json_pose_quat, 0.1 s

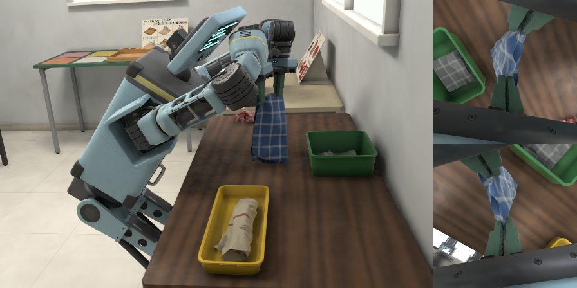R 424 -38 239, 12 8 -99, 73 -68 4, 5. L 484 26 239, -7 -13 -99, -74 67 -4, 2. Base. Camera 474 -1522 645, -13 93 -35, 99 12 -6
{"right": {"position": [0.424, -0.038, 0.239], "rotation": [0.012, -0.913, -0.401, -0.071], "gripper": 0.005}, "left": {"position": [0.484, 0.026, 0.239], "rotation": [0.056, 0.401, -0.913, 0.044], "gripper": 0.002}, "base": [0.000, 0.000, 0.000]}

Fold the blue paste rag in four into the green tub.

{"right": {"position": [0.437, -0.048, 0.251], "rotation": [0.013, -0.880, -0.468, -0.078]}, "left": {"position": [0.488, 0.023, 0.251], "rotation": [0.047, 0.467, -0.881, 0.056], "gripper": 0.003}}
